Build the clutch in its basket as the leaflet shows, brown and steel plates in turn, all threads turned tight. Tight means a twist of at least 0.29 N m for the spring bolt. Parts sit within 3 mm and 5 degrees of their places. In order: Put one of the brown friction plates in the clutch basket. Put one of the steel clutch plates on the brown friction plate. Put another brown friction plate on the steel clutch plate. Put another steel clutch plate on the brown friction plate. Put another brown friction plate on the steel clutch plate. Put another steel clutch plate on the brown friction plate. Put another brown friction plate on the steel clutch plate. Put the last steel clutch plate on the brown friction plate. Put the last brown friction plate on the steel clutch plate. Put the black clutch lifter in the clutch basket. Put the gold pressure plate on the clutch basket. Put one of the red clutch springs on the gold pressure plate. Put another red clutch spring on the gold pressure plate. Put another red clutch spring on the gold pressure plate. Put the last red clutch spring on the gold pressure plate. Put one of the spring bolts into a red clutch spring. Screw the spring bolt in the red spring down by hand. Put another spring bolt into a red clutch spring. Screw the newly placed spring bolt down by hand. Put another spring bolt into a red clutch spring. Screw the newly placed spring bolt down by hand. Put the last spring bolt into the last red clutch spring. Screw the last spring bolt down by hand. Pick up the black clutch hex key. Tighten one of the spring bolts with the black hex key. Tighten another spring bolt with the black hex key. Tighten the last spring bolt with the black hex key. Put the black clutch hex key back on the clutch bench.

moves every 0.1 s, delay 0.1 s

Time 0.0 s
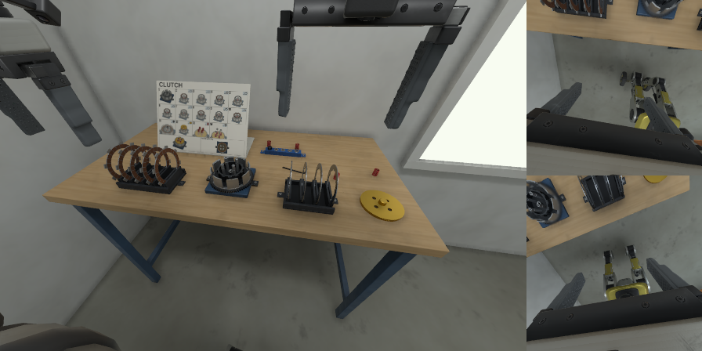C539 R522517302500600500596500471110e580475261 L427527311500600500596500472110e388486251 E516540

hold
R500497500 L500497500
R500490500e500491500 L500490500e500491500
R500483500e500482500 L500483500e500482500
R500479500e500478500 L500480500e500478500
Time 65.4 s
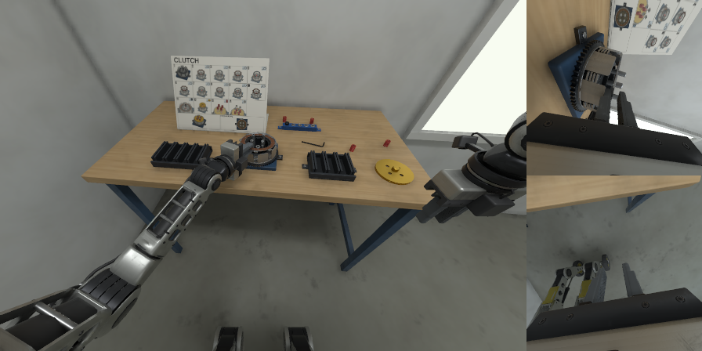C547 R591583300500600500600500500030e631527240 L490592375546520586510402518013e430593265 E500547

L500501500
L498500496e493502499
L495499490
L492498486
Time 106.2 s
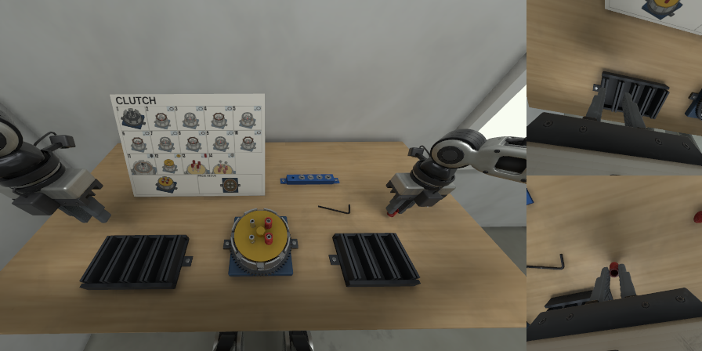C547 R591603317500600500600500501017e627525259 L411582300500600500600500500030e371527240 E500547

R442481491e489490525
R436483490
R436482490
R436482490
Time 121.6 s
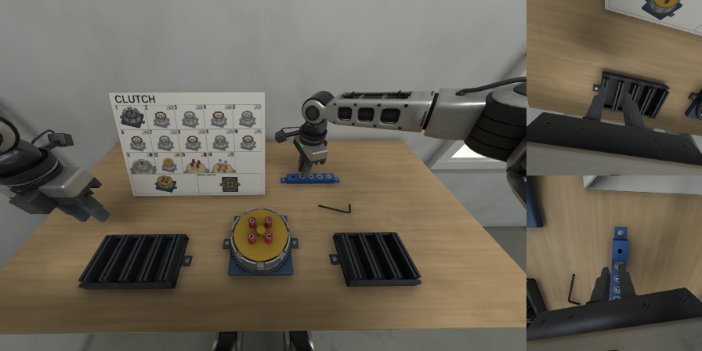C547 R534601352499600500467500594016e585527304 L411582300500600500600500500030e371527240 E500547

hold
hold
R500500500
R500501500
R500506501
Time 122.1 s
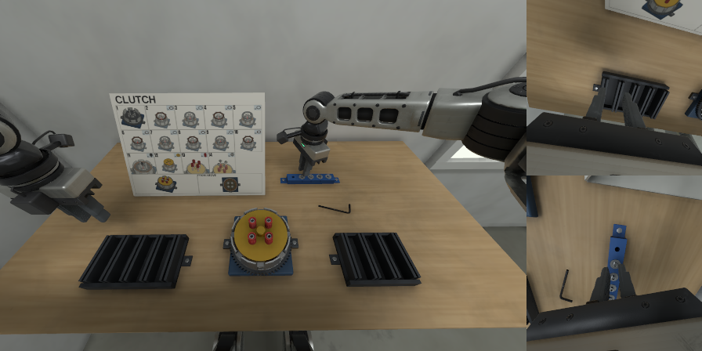C547 R534601352500600500465499594016e585527304 L411582300500600500600500500030e371527240 E500547

R499511502
R499513501
R499512500
R500507500
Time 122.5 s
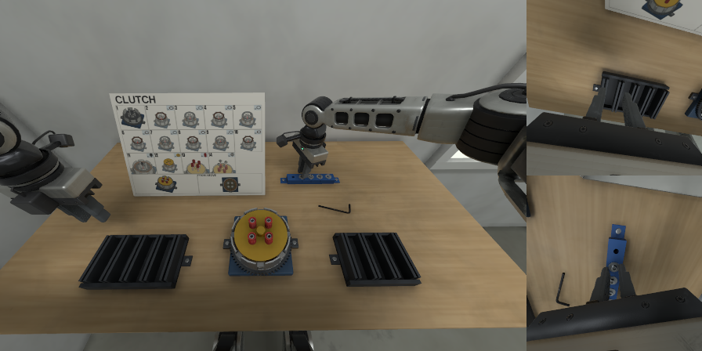C547 R534605353500600501465499594016e584529304 L411582300500600500600500500030e371527240 E500547

R500502500500500500484
R500500500
hold
hold
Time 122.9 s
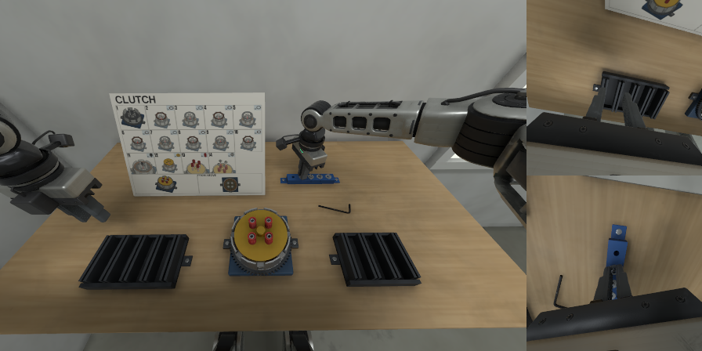C547 R534606353500600500465499594008e583530304 L411582300500600500600500500030e371527240 E500547

R500499500
R500492500
R500484498500497500500
R500479486499480500500
R500477473499462500500e518484492
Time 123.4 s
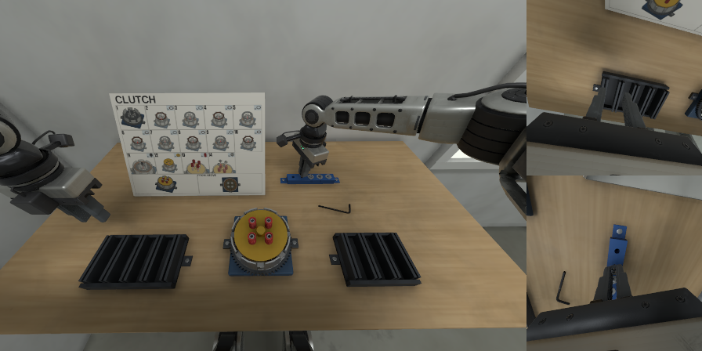C547 R534602352500600500460499592008e584529304 L411582300500600500600500500030e371527240 E500547

R500481462500453500500e521484490
R498485457500452500500e522488488
R494489456500452499500e515491491
R488488458500452499500
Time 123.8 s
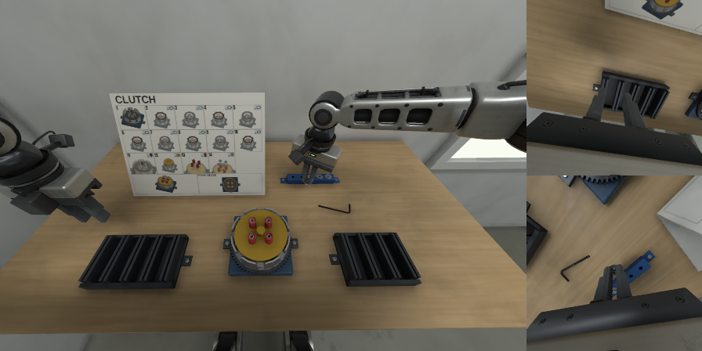C547 R533593333500600501407499538008e594521299 L411582300500600500600500500030e371527240 E500547

R481488460499451500500
R476488462499451500500
R474489464499452500500e488493506
R473489464500452500500e482492508
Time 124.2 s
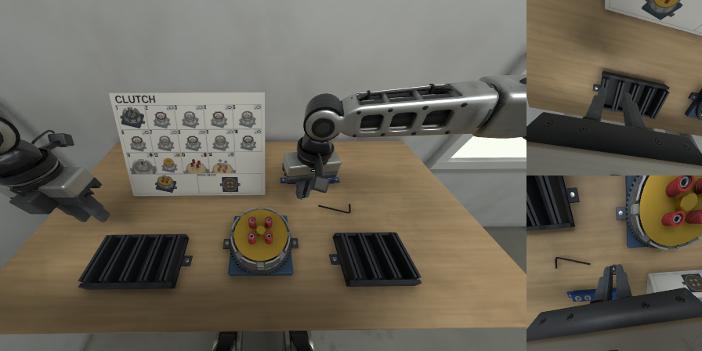C547 R524588317500600500406500467008e592519300 L411582300500600500600500500030e371527240 E500547

R472489465500452500500e480493509
R472489465500452500500e476495510
R472489465499452500500e473495510
R473490466499454500500e472494509
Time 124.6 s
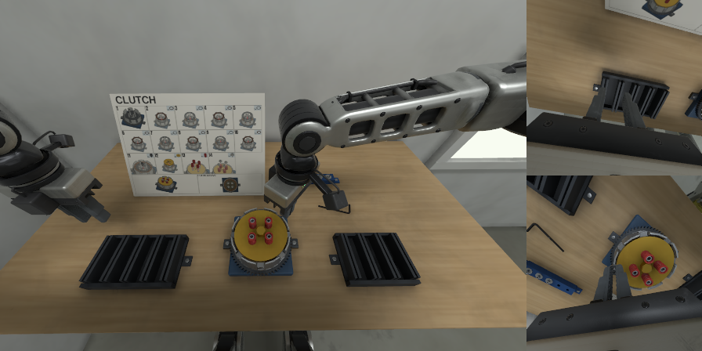C547 R513585303500600500443500418008e585517303 L411582300500600500600500500030e371527240 E500547

R478497472500465500500
R484503480500477500500
R492504490499489500500
hold
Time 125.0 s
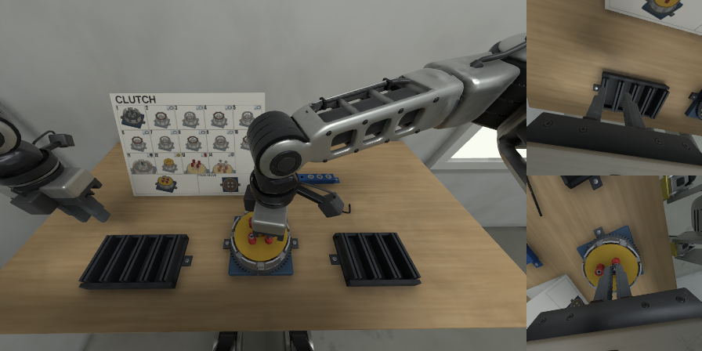C547 R505583293500600500486500401008e575516306 L411582300500600500600500500030e371527240 E500547

R500500500
hold
hold
R500501501
R500503501501500501500
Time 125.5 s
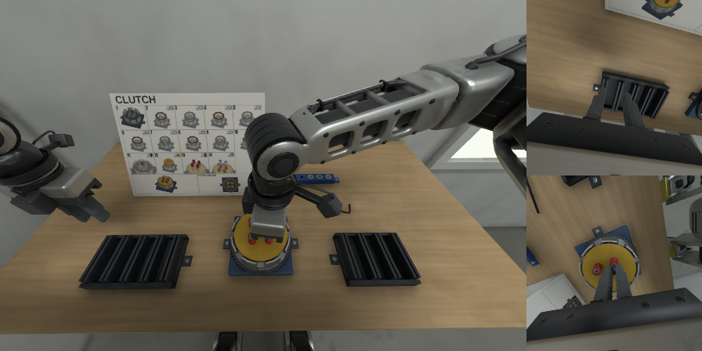C547 R504584293500600499486500401008e574516306 L411582300500600500600500500030e371527240 E500547

R500505500
R500506500500500500500
hold
hold
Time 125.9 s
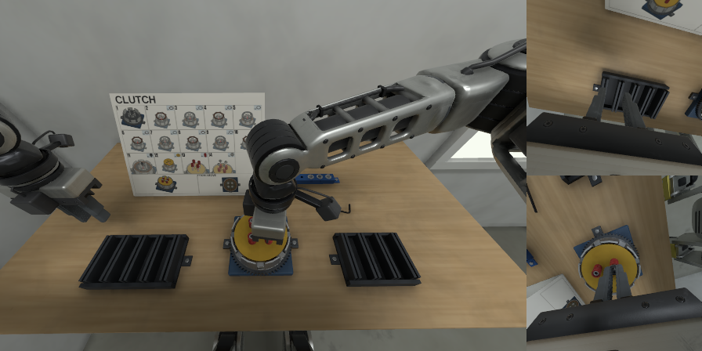C547 R504586293500600500486500401008e574517306 L411582300500600500600500500030e371527240 E500547

R500500500
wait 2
R500503500
R500505500500504500500
R500504500500524500500
R500501500500545500500
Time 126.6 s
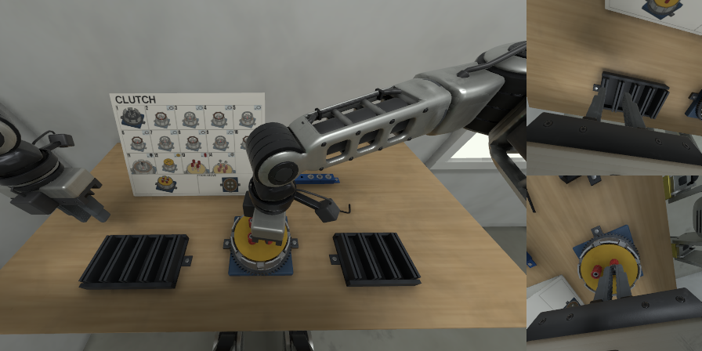C547 R504587293500600500484500401008e574518307 L411582300500600500600500500030e371527240 E500547

R500501500500556500500e499497500
R500501500500558500500
R500501500500559500500
R500501500500559500500
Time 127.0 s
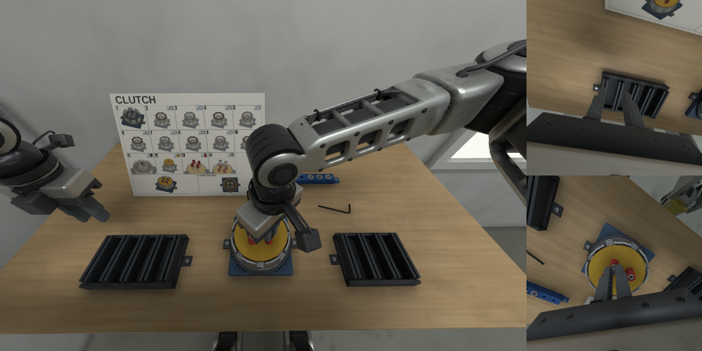C547 R504587293500600500422500438008e574518307 L411582300500600500600500500030e371527240 E500547

R500501500500558500500e500498500
R500501500500558500500
R500501500500559500500
R500501500500559500500e499497500
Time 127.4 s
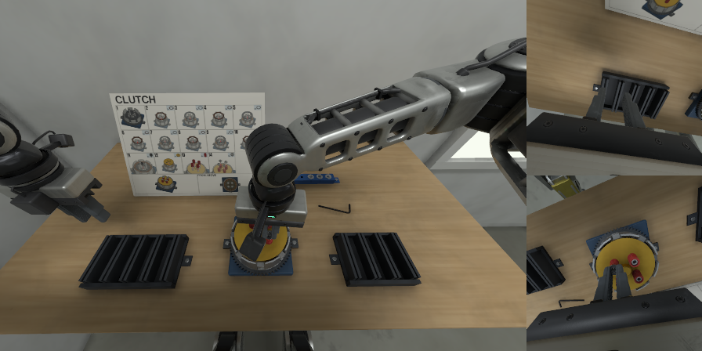C547 R504587293500600500404500530008e573517307 L411582300500600500600500500030e371527240 E500547

R500501500500558500500
R500501500500558500500
R500501500500559501500
R500501500500559500500e501498500
